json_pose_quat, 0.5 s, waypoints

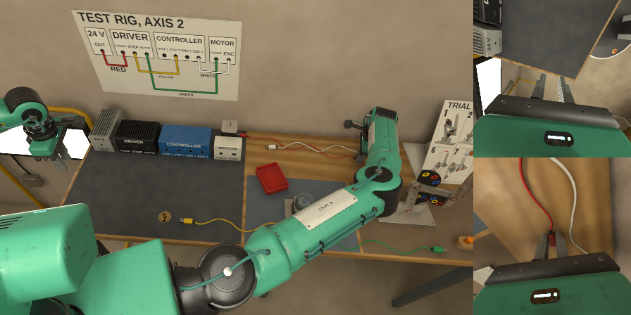R 391 -907 12, -1 -1 -100, 81 -59 0, 15. L 562 68 185, 0 1 -100, -96 27 0, 26. Base. Camera -70 -194 863, 57 -25 -79, -35 -94 4
{"right": {"position": [0.391, -0.907, 0.012], "rotation": [0.002, 0.892, 0.452, -0.005], "gripper": 0.015}, "left": {"position": [0.562, 0.068, 0.185], "rotation": [0.003, -0.605, 0.796, 0.005], "gripper": 0.026}, "base": [0.000, 0.000, 0.000]}

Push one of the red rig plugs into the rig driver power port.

{"right": {"position": [0.391, -0.907, 0.009], "rotation": [-0.003, 0.892, 0.452, -0.006], "gripper": 0.000}, "left": {"position": [0.562, 0.067, 0.184], "rotation": [0.003, -0.605, 0.796, 0.006]}}
